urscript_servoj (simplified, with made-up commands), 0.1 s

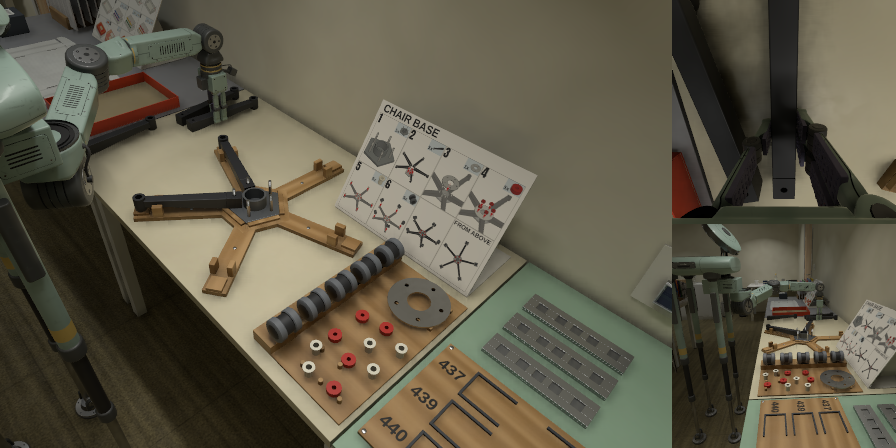R joints -59 104 102 62 72 86 1, 796 313 26, 1 0 -100, -3 -100 0, 28. Torso joints 531. Base. Camera 40 -957 828, 55 51 -66, 72 -70 6
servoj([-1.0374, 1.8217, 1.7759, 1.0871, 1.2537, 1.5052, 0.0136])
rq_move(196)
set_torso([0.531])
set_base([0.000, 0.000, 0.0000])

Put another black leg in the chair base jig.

servoj([-1.0377, 1.8334, 1.7685, 1.0874, 1.2470, 1.5168, 0.0126])
rq_move(255)
